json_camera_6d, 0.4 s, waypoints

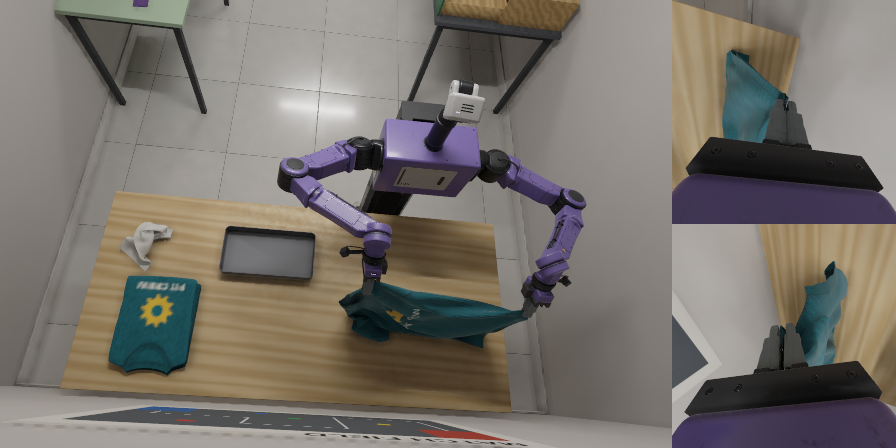R 98 206 1295, -10 81 57, -2 -58 82, 9. L 632 293 1351, -10 82 57, 2 57 -82, 4. Base. Camera 2479, 10 -37 -92
{"right": {"position": [0.098, 0.206, 1.295], "rotation": [-0.995, -0.073, -0.074, -0.018, -0.578, 0.816], "gripper": 0.009}, "left": {"position": [0.632, 0.293, 1.351], "rotation": [0.995, 0.069, 0.078, 0.025, 0.574, -0.818], "gripper": 0.004}, "base": [0.000, 0.000, 0.000]}

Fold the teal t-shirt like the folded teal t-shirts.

{"right": {"position": [0.094, 0.178, 1.379], "rotation": [-0.994, -0.075, -0.075, -0.004, -0.680, 0.733], "gripper": 0.001}, "left": {"position": [0.629, 0.265, 1.429], "rotation": [0.995, 0.069, 0.077, 0.010, 0.681, -0.732], "gripper": 0.006}, "base": [0.000, 0.000, 0.001]}
